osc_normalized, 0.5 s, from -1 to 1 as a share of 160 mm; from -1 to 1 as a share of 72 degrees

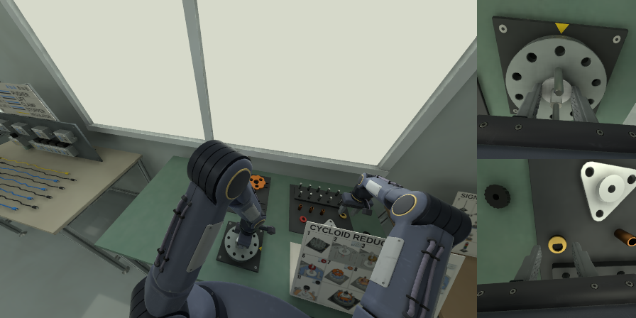R 600 -388 48, 0 0 -100, -5 100 0, 45. L 343 78 48, -1 15 -99, -100 0 1, 43. Base. Camera 55 20 762, 73 19 -65, 25 -97 0

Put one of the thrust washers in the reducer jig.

[-0.001, -0.001, -0.004, 0.000, 0.000, 0.000, 0.18, 0.000, -0.001, 0.004, 0.000, 0.000, 0.000, 0.01, 0.000, 0.000, 0.000]
